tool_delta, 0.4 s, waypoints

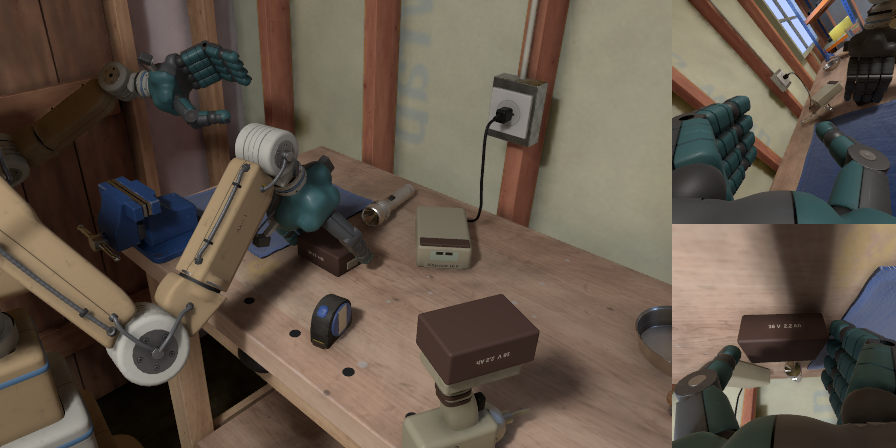R -12 568 940, 36 83 43, -71 -6 70, 127, tips 0 -79 181, 43 75 184, 14 75 184, -14 75 184, -43 75 184. L -238 387 1247, 96 0 -27, -21 65 -73, 93, tips 0 61 181, 43 -57 184, 14 -57 184, -14 -57 184, -43 -57 184. Camera 621, 0 50 87, 100 1 0

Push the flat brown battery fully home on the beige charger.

R503499504500500500481t500513500i500491500m500491500r500491500l500491500 L500500500500500500499i500500500m500500500r500500500l500500500
